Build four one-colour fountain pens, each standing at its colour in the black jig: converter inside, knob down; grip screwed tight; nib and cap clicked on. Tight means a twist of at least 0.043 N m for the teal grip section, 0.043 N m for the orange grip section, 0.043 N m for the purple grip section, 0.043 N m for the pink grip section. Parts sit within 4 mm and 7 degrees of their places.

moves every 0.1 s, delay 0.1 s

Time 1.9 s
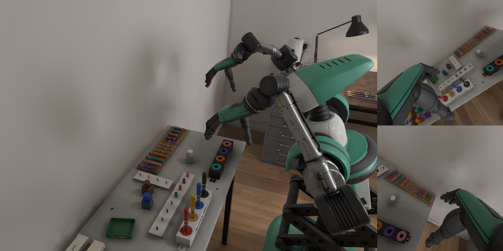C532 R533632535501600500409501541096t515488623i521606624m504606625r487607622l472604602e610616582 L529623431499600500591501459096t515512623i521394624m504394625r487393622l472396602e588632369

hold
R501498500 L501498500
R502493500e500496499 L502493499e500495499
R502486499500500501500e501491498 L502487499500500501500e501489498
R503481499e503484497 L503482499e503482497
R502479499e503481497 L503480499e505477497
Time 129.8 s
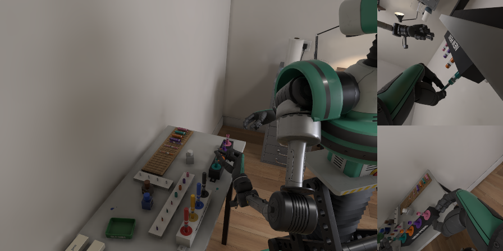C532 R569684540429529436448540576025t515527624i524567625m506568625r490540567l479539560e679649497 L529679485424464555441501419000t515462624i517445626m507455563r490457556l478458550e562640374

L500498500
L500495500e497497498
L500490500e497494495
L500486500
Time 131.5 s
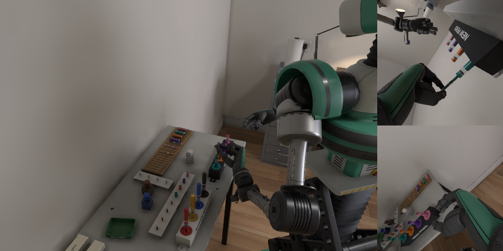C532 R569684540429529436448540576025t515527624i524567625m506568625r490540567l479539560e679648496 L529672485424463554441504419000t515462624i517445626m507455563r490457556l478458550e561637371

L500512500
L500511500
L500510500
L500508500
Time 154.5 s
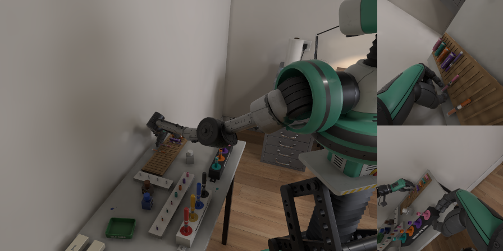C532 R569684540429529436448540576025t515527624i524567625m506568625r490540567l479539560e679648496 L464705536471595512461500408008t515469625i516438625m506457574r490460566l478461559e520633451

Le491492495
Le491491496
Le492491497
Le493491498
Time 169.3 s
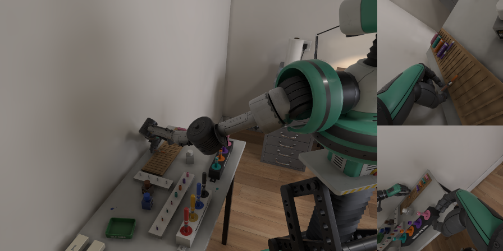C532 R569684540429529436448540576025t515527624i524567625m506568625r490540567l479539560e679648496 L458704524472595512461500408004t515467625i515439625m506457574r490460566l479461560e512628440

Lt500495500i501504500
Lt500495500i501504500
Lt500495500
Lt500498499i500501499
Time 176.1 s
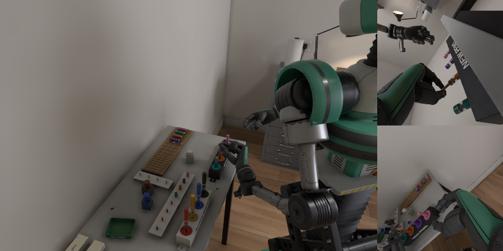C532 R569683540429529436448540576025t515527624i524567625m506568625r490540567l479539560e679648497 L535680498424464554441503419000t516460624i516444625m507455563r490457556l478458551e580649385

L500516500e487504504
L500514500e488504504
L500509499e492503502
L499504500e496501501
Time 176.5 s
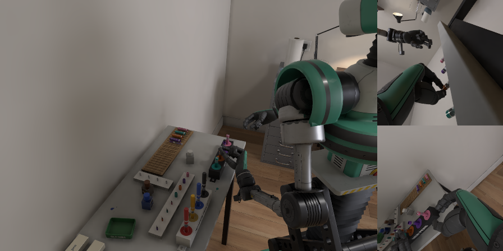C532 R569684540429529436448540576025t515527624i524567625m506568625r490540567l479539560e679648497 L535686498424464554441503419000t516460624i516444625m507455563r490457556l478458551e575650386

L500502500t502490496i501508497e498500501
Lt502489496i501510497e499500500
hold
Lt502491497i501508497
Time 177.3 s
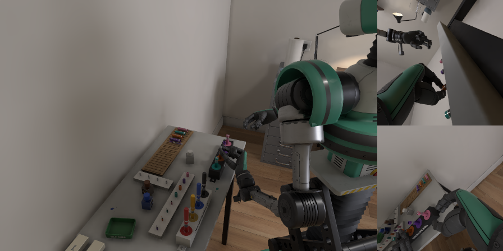C532 R569683540429529436448540576025t515527624i524567625m506568625r490540567l479539560e679648497 L535686498424464554441503419000t514461624i516442626m507455563r490457556l478458551e573650386

Lt501502500i500498500
Lt501506500i500496499m500500502r500501501l500501501
Lt501507500i499495499r500501502l501503503
Lt500505500i499496500m500500505r500500505l500501504
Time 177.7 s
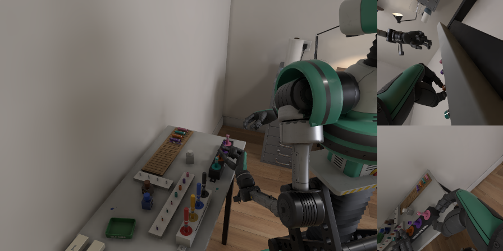C532 R569684540429529436448540576025t515527624i524567625m506568625r490540567l479539560e679648497 L535687498424465554441503419004t515466624i516439625m507456564r490458556l478459551e573650386

Li500499500m500503506r500501504l500501503
Li500502500m500501507r500501507l501500506
Li500502500
L500499500m500499504r500501504
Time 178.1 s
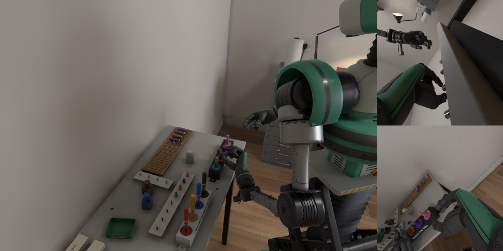C532 R569683540429529436448540576025t515527624i524567625m506568625r490540567l479539560e679648497 L535687498424465554441503419007t515469624i515437625m507457571r490459563l479461557e573650386

L500497500r500500502
L500495500499499499500l500500501
L498491501497499495500
L496488503495499490500
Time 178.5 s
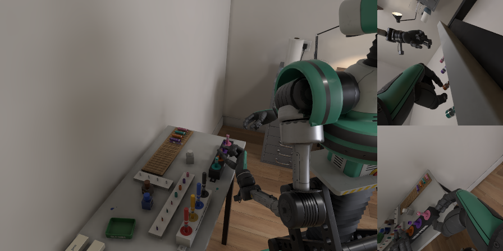C532 R569684540429529436448540576025t515527624i524567625m506568625r490540567l479539560e679648497 L534685498423466554442503419008t515469624i515437625m507457573r490459566l479461559e573650386

L492488505492498484500m499500501
L490489507489497479500
L487491509487498476500
L484492511487498475500
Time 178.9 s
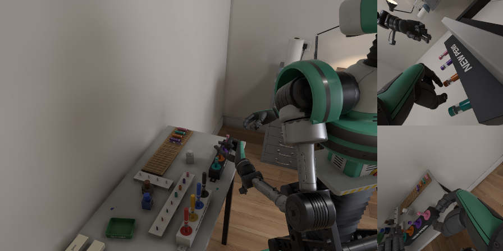C532 R569683540429529436448540576025t515527624i524567625m506568625r490540567l479539560e679648497 L531682501416493554445505416008t515469624i515437625m506457574r490459566l479461560e577647381

L481494513488497475500
L478495515487497476500
L476497517487498476500
L473499518487498475500e490522536
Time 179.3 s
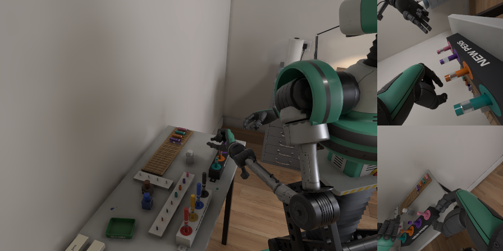C532 R569683540429529436448540576025t515527624i524567625m506568625r490540567l479539560e679648497 L522681506418531549451506413008t515469624i515437625m506457574r490459566l479461560e581648385

L469502520487498475500e469522538
L465504522487497476500e447518537
L461506524487497476500e430509537
L456508525486497475500e429502543
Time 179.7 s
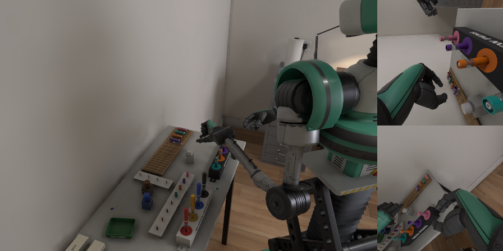C532 R569683540429529436448540576025t515527624i524567625m506568625r490540567l479539560e679648497 L510683515434565537456506410008t515469624i515437625m506457574r490459566l479461560e570657400

L451511528487497476500
L450514530488497477500
L451517531489498480500
L454518528491498483500
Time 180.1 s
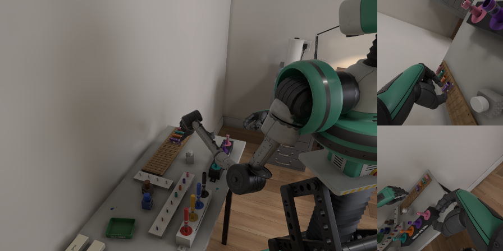C532 R569684540429529436449540576025t515527624i524567625m506568625r490540567l479539560e679648496 L491689527458589519461502408008t515469624i515437625m506457574r490459566l479461560e544656422

L466515520495499489500
L480510512498500495500
L492506506499500499500
hold
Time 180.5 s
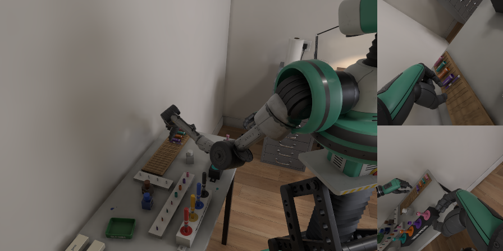C532 R569684540429529436449540576025t515527624i524567625m506568625r490540567l479539560e679648497 L479695535471595511463500407008t515469624i515437625m506457574r490459566l479461560e532647440

hold
hold
hold
hold
R500499499 L501500499
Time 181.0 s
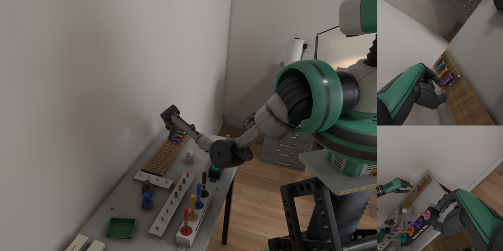C532 R569684540429529436448540576025t515527624i524567625m506568625r490540567l479539560e679648496 L479695535471595511463500407008t515469624i515437625m506457574r490459566l479461560e531647441

R500499497 L500500497 B502500499
R500500494 L500500493 B505499499
R500501492 L500500491 B508498498
R500501491 L500500489 B510498498
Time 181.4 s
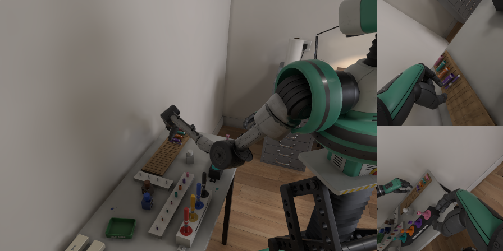C532 R569683539429529436449540576025t515527624i524567625m506568625r490540567l479539560e680649497 L479695534471595511463500407008t515469624i515437625m506457574r490459566l479461560e531647441

R500500488500499500500 L500500487500499500500 B511498497
R500500485 L500500484 B513498497
R499500484500499500500 L500500482 B514498497
R500500483 L500499481e505505486 B515498497
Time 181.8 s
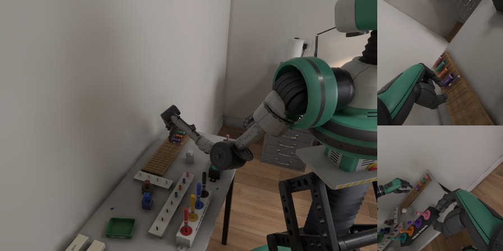C532 R569683540429530436449540576025t515527624i524567625m506568625r490540567l479539560e682650499 L479695535471595512463500407008t515469624i515437625m506457574r490459566l479461560e532649441

R499500483 L500500481500499500500 B516497496
R500500483500499500500 L500500480 B516497496
R500500483 L500500481 B516497496
R500500484500499500500 L500500482 B515497496
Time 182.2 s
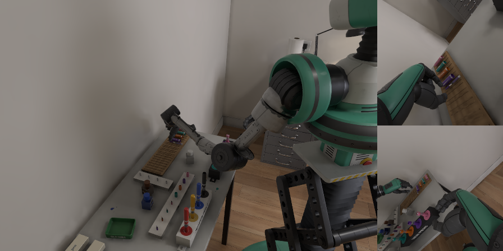C532 R569684540429529436449540576025t515527624i524567625m506568625r490540567l479539560e684652502 L479695535471595512463500407008t515469624i515437625m506457574r490459566l479461560e533651442

R499499484 L500500483500499499500 B514498496
R500500487500499500500 L500499485 B512498497
R500499489 L500500487 B510498498
R500499491 L500500489 B508498499
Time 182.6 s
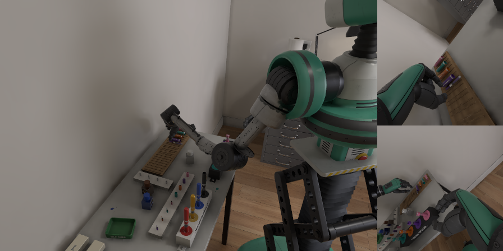C532 R569684540429529436449540576025t515527624i524567625m506568625r490540567l479539560e686653504 L479695535471595512463500407008t515469624i515437625m506457574r490459566l479461560e533652443

R500499493 L501499493 B506499499
R500500496 L500499496
hold
hold
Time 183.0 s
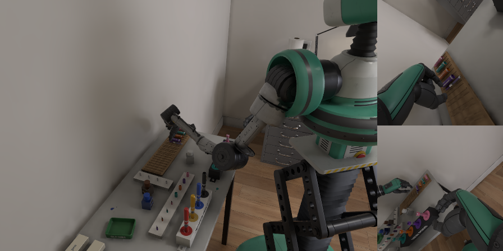C532 R569684540429529436449540576025t515527624i524567625m506568625r490540567l479539560e687653506 L479695535471595512462500407008t515469624i515437625m506457574r490459566l479461560e534652444

R500499499
hold
hold
L499499500499500498500
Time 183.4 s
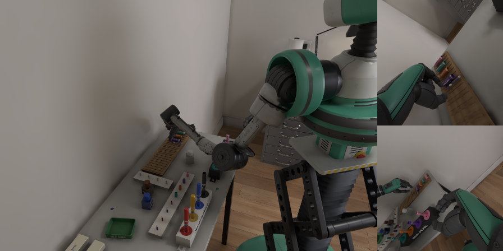C532 R569684540429529436449540576025t515527624i524567625m506568625r490540567l479539560e687653506 L479695535471595512462500407008t515469624i515437625m506457574r490459566l479461560e533652444

L498498500498500495500
L497498501497500491500
L496499502495500488500
L495499502494500486500
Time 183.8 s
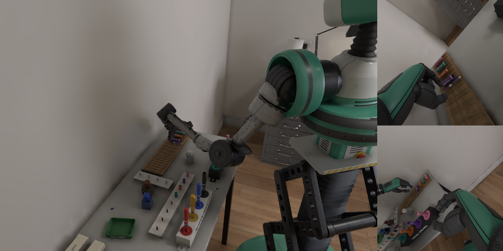C532 R569683540429529436449540576025t515527624i524567625m506568625r490540567l479539560e687653506 L479695535480598508462500407008t515469624i515437625m506457574r490459566l479461560e531650446

L496499502494500485500
L497499501496500488500
L498499500498500492500
hold
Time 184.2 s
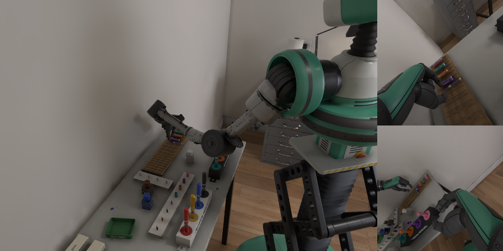C532 R569684540429529436449540576025t515527624i524567625m506568625r490540567l479539560e687653506 L478695536498600501462500407008t515469624i515437625m506457574r490459566l479461560e525646454

hold
hold
L509500501502499499500
L521501503506499498500
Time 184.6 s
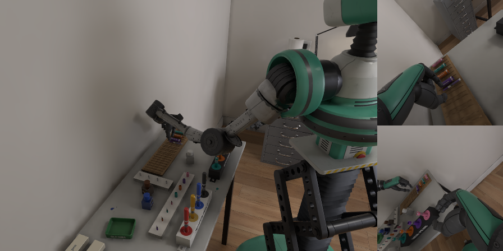C532 R569684540429529436449540576025t515527624i524567625m506568625r490540567l479539560e687653506 L478695536500600501462501407008t515469624i515437625m506457574r490459566l479461560e524645455

L534502504510499497500
L539504504512499496500
L534509502510499496500
L522514500506500497500
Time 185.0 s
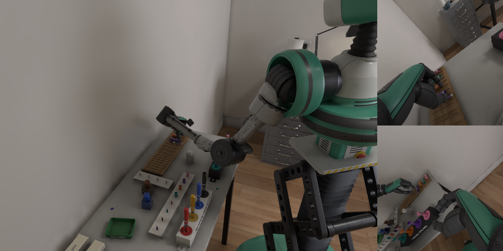C532 R569684540429529436449540576025t515527624i524567625m506568625r490540567l479539560e687653506 L492696537505599514464515408008t515469624i515437625m506457574r490459566l479461560e533651449

L510515500
L501513501
R500500500 L493507503
L487503504
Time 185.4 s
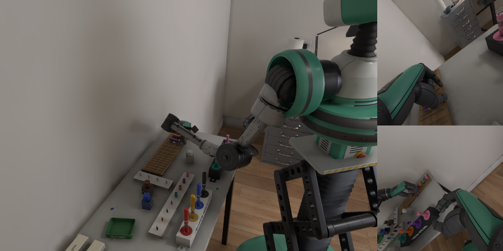C532 R569684540429529436449540576025t515527624i524567625m506568625r490540567l479539560e687653506 L496702538507598517464519408008t515469624i515437625m506457574r490459566l479461560e538654447

L484500505
L483500506
L482500506
L482500506
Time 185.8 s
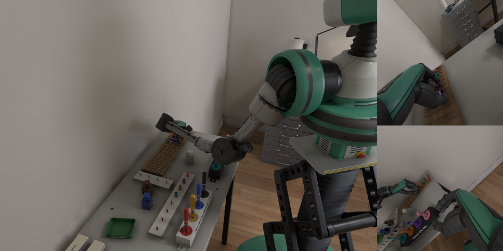C532 R569684540429529436449540576025t515527624i524567625m506568625r490540567l479539560e687653506 L489702540507598517464519408008t515469624i515437625m506457574r490459566l479461560e533652452

L484499505
L485499505500499501500
L488499504
L490499503
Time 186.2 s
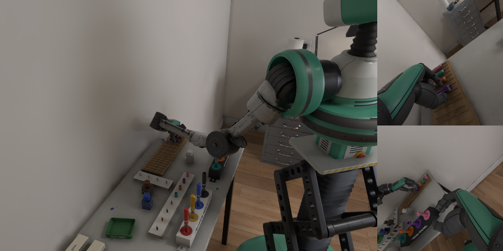C532 R569684540429529436449540576025t515527624i524567625m506568625r490540567l479539560e687653506 L483702542507598517465519408008t515469624i515437625m506457574r490459566l479461560e529648457

L495498502
L499497501
L502491500
L502487499
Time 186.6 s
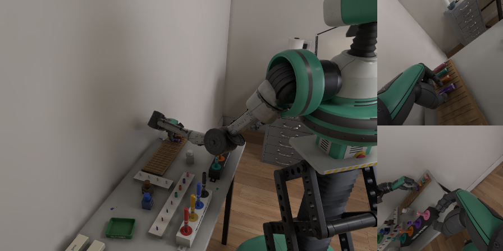C532 R569684540429529436449540576025t515527624i524567625m506568625r490540567l479539560e687653506 L481701543506598517465518408008t515469624i515437625m506457574r490459566l479461560e527647459

L496485498499500504500
L487486497498500509500
L476490496497499517500
L469496494496498522500
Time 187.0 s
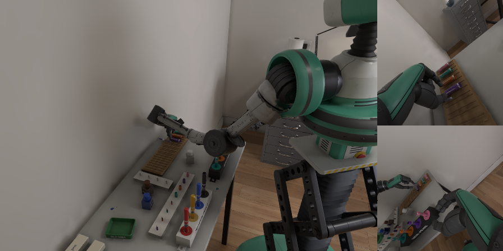C532 R569684540429529436449540576025t515527624i524567625m506568625r490540567l479539560e687653506 L477695542498599516464514408008t515469624i515437625m506457574r490459566l479461560e527647457

L472499494496498520500
L479499496497499515500
L489499498498499508500
L497500499499500503500
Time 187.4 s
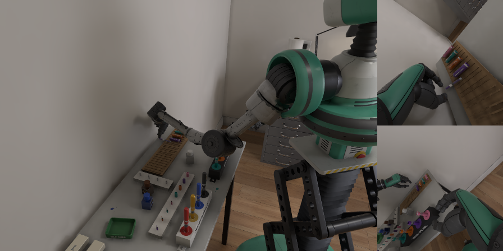C532 R569684540429529436449540576025t515527624i524567625m506568625r490540567l479539560e687653506 L466695541472595511464501407008t515469624i515437625m506457574r490459566l479461560e525646454

hold
hold
L500497501501496500500
L501494501503492499500t500496499i500504499m500500499r500500499l500500499
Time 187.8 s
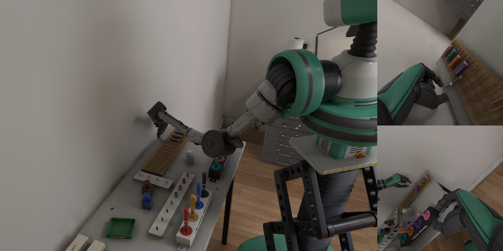C532 R569684540429529436449540576025t515527624i524567625m506568625r490540567l479539560e687653506 L465695540471595511464500407008t515469624i515437625m506457574r490459566l479461560e525646454

L502489502505485498500t500499500i500501500m500499500r500501500l501500500e513510496
L502485503507479497500t500496499i500503499l500500499e518513496
L501482504509476496500t500502501i500498501r500500501l500500501e521514497
L501481504510475497500e522513500
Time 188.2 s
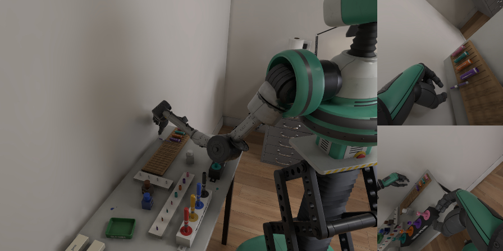C532 R569684540429529436449540576025t515527624i524567625m506568625r490540567l479539560e687653506 L466690542472595512487508401004t515467624i516439625m506456574r490460566l479461559e530649452

L502482504509474497500
L502483504509474496500
L502484504509474496500
L502485504509474496500
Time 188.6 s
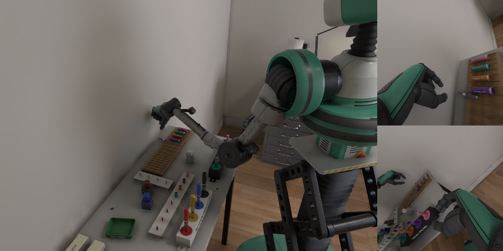C532 R569684540429529436449540576025t515527624i524567625m506568625r490540567l479539560e687653506 L467682543473595515529522407008t515469625i516437626m506456574r490460567l478461560e542656454

L502486504509474497500e524507513
L502487503509474497500e518505509
L502488503509474496500e513503507
L502490503509474496500e511502509
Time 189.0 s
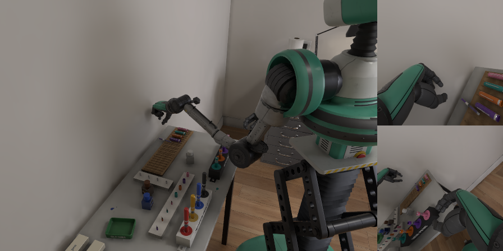C532 R569684540429529436449540576025t515527624i524567625m506568625r490540567l479539560e687653506 L467677545472595517558530424008t515469625i516437626m506456574r490460567l478461560e549658457

L501490504509474497500e510501511
L502491504509474496500e508500512
L502492503509473496500e505499512
L502494503509473496500e502498512
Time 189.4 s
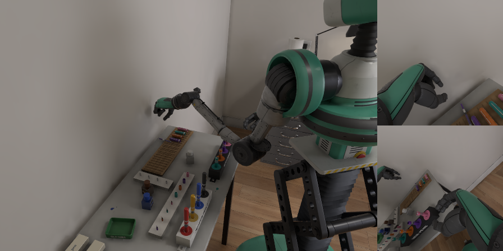C532 R569684540429529436449540576025t515527624i524567625m506568625r490540567l479539560e687653506 L468673546472594519583534455008t515469625i516437626m506456574r490460567l478461560e553658461

L501495503509474497500e498497512
L501496503509474497500e494496512
L501497502509474496500e491494512
L501499502509474496500e489493513
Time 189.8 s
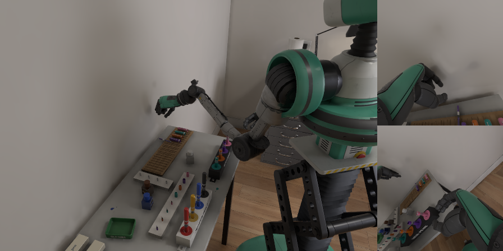C532 R569684540429529436449540576025t515527624i524567625m506568625r490540567l479539560e687653506 L469671547469593520594532493008t515469625i516437626m506456574r490460567l478461560e553657466

L502500503509474496500e488492514
L502502502509474496500e487491515
L502504502509475496500e486490516
L501506502509475496500e487489517
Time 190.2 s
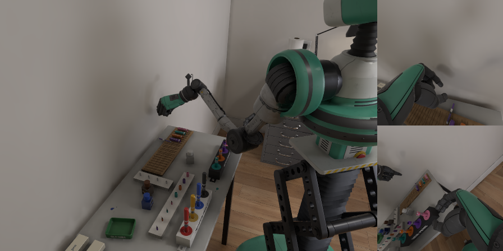C532 R569684540429529436449540576025t515527624i524567625m506568625r490540567l479539560e687653506 L469671548467592520591525532008t515469625i516437626m506456574r490460567l478461560e549654472

L501509502509474496500e491488520
L501511502509474496500e492486521
L502515502509474496500e496486523
L501519502509475496500
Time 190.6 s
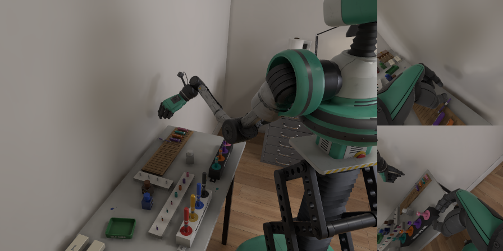C532 R569684540429529436449540576025t515527624i524567625m506568625r490540567l479539560e687653506 L470676549465592520574514565008t515469625i516437626m506456574r490460567l479461560e545649479

L502526502508477496500
L502530502507479497500
L502527502505485498500
L502519502503491499500
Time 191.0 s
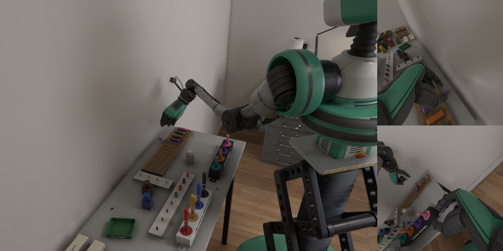C532 R569684540429529436449540576025t515527624i524567625m506568625r490540567l479539560e687653506 L470686550464591518550503586008t515469625i516437626m506456574r490460567l479461560e545643489

L501509501
L501502500501499499500
hold
hold
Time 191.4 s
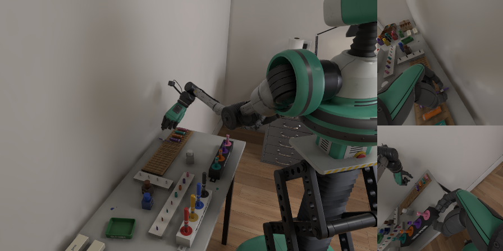C532 R569684540429529436449540576025t515527624i524567625m506568625r490540567l479539560e687653506 L471690550464591518546500589008t515469625i516437626m506456574r490460567l479461560e545641492

L499503499
L498507497
L497513493
L496518490
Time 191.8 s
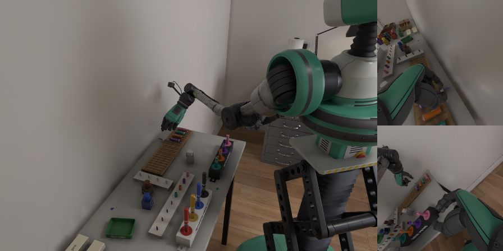C532 R569684540429529436449540576025t515527624i524567625m506568625r490540567l479539560e687653506 L470692549464591518546500589008t515469625i516437626m506456574r490460567l479461560e545641491

L496520489
L497520491
L498518494
L499515496
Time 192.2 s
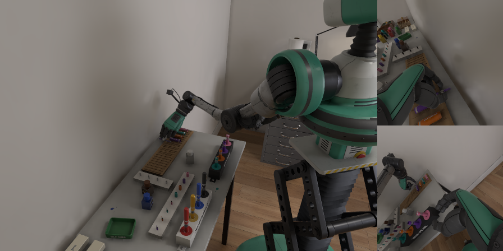C532 R569684540429529436449540576025t515527624i524567625m506568625r490540567l479539560e687653506 L469700546464592518546500589008t515469625i516437626m506456574r490460567l479461560e544643489

L499512498
L500511499
L500507500
L500505500
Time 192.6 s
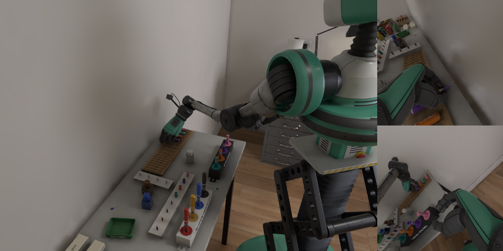C532 R569684540429529436449540576025t515527624i524567625m506568625r490540567l479539560e687653506 L469705545464591518546500589008t515469625i516437626m506456574r490460567l479461560e543642490

L500504500
Lt499500500
hold
hold
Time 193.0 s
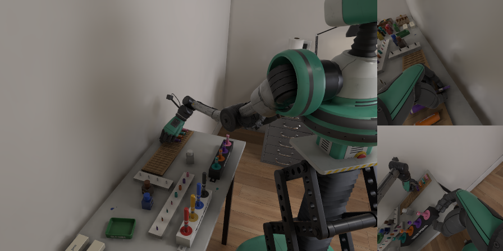C532 R569683540429529436449540576025t515527624i524567625m506568625r490540567l479539560e687653506 L469705545464591519546500589007t515469625i516437626m506456574r490460567l479461560e543641490

hold
L500502500i499501499
L500500500
L500499500t499501500
